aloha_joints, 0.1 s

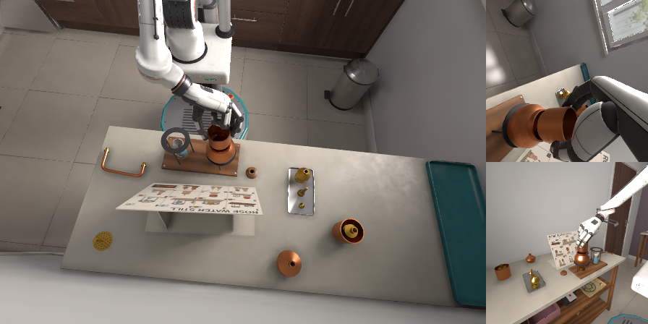R joints -2 -1 129 -104 -61 43, 510 171 232, 48 14 -86, -28 96 0, 71, tips 22 20 177, 34 113 178, 9 112 178, -14 61 79, -31 60 72. Torso joints 517. Base. Camera 890 232 940, -36 3 -93, -3 100 5
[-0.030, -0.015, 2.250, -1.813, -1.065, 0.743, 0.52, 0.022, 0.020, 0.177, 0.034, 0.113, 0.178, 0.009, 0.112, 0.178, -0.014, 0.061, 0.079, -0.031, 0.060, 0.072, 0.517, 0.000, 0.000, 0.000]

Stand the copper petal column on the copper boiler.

[-0.032, -0.007, 2.252, -1.808, -1.058, 0.731, 0.42, 0.023, 0.040, 0.174, 0.033, 0.101, 0.177, 0.009, 0.103, 0.177, -0.014, 0.061, 0.079, -0.030, 0.059, 0.072, 0.517, 0.000, 0.000, 0.000]
